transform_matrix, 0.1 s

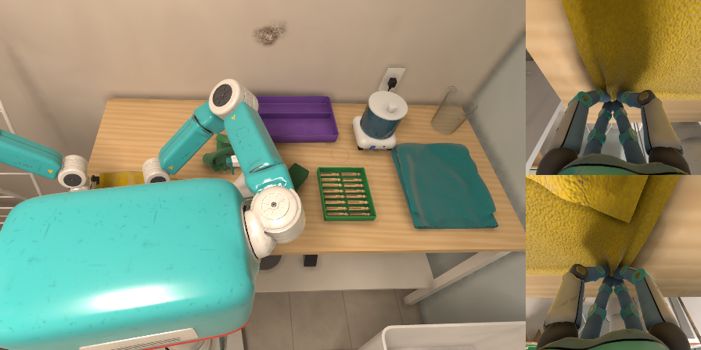R 241 -1 16, -25 5 -97, -79 -59 18, 9, tips 0 -16 122, 9 0 123, 0 6 127, -7 0 128. L 275 211 16, -26 4 -96, 56 -81 -19, 9, tips 0 15 123, 14 0 123, 0 -7 128, -5 0 127. Base. Camera -244 -152 992, 54 -15 -83, -18 -98 7
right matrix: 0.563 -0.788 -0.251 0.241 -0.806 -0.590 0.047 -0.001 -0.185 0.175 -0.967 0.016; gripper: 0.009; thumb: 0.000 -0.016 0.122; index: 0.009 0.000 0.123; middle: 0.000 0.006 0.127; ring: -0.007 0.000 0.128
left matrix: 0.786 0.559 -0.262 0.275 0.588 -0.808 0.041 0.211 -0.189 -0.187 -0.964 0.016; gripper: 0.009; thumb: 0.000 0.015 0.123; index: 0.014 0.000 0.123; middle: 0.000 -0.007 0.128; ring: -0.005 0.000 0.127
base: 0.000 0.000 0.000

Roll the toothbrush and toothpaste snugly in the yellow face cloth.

right matrix: 0.562 -0.788 -0.251 0.243 -0.807 -0.589 0.043 -0.002 -0.182 0.178 -0.967 0.015; gripper: 0.000; thumb: 0.000 -0.007 0.118; index: -0.007 0.000 0.114; middle: 0.000 -0.014 0.111; ring: 0.015 0.000 0.113
left matrix: 0.786 0.559 -0.263 0.276 0.589 -0.807 0.043 0.212 -0.189 -0.189 -0.964 0.015; gripper: 0.000; thumb: 0.000 0.000 0.115; index: -0.009 0.000 0.109; middle: 0.000 0.021 0.105; ring: 0.024 0.000 0.106
